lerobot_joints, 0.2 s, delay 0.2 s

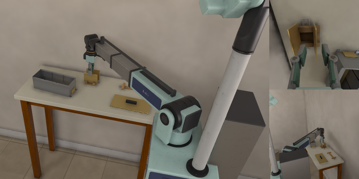R joints 46 89 170 164 0 -89 -46, 601 -571 100, 0 0 -100, 0 100 0, 36. Torso joints 715. Base. Camera 193 886 1050, 6 -81 -58, -98 -15 11
{"j1.pos": 46.1, "j2.pos": 88.7, "j3.pos": 169.7, "j4.pos": 163.6, "j5.pos": 0.2, "j6.pos": -88.7, "j7.pos": -46.1, "grip.pos": 37, "t1.pos": 715.0, "forward.pos": 0.0, "left.pos": 0.0, "turn_left.pos": 0.0}

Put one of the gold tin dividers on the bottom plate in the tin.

{"j1.pos": 46.1, "j2.pos": 87.3, "j3.pos": 170.0, "j4.pos": 164.0, "j5.pos": 0.2, "j6.pos": -87.2, "j7.pos": -45.7, "grip.pos": 0, "t1.pos": 715.0, "forward.pos": 0.1, "left.pos": 0.0, "turn_left.pos": 0.0}
